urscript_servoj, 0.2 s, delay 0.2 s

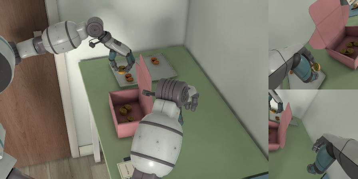R joints 67 21 -42 104 46 -82 4, 733 41 266, 17 1 -98, 65 75 12, 59, tips 22 17 153, 30 97 155, 6 96 155. L joints 7 57 18 107 69 -67 -14, 578 555 125, 6 -2 -100, -95 31 -6, 34, tips 22 -29 153, 30 -84 155, 6 -82 155. Torso joints 534. Base. Camera 361 -823 1154, 15 75 -64, 98 -19 1
servoj([1.1748, 0.3639, -0.7254, 1.8223, 0.8010, -1.4365, 0.0659]) # right
rq_move(128) # right
set_thumb([0.022, 0.017, 0.153]) # right
set_index([0.030, 0.097, 0.155]) # right
set_middle([0.006, 0.096, 0.155]) # right
servoj([0.1205, 0.9885, 0.3199, 1.8632, 1.2085, -1.1709, -0.2480]) # left
rq_move(182) # left
set_thumb([0.022, -0.029, 0.153]) # left
set_index([0.030, -0.084, 0.155]) # left
set_middle([0.006, -0.082, 0.155]) # left
set_torso([0.534])
set_base([0.000, 0.000, 0.0000])

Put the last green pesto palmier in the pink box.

servoj([1.1793, 0.3826, -0.7341, 1.8168, 0.9779, -1.3757, -0.2058]) # right
rq_move(129) # right
set_thumb([0.022, 0.018, 0.153]) # right
set_middle([0.006, 0.097, 0.155]) # right
servoj([0.0899, 0.9931, 0.2808, 2.0271, 1.2610, -1.2085, -0.2760]) # left
rq_move(214) # left
set_thumb([0.022, -0.035, 0.152]) # left
set_index([0.030, -0.080, 0.154]) # left
set_middle([0.006, -0.080, 0.154]) # left
set_base([0.000, 0.000, 0.0002])
